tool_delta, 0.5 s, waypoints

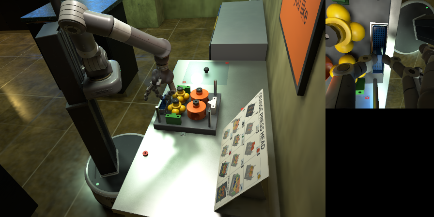R -98 756 1024, -9 100 -1, -96 -9 27, 5, tips 0 -16 175, 30 94 176, 0 12 177, -30 98 175. Base. Camera 863, -9 63 77, 99 14 0

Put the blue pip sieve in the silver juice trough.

R500499509500500500495t500513495i500500501m500480490r500500500 B500500500
